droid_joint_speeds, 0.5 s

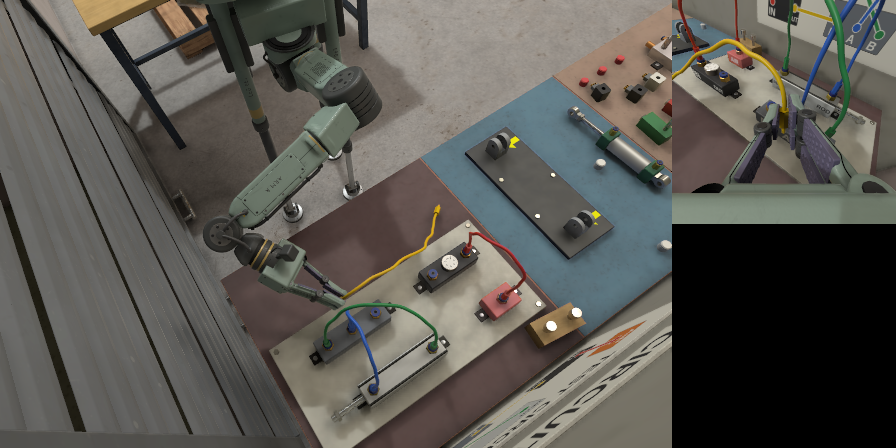R joints -16 119 103 91 121 105 -119, 861 -110 127, 65 64 -41, 74 -66 14, 10. Torso joints 543. Base. Camera 1121 -121 960, -44 7 -90, 33 94 -9

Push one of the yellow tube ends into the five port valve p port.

[-0.27, -0.07, 0.10, 0.29, 0.58, -0.14, 0.22, 1.00, 0.002, 0.000, 0.000, 0.000]
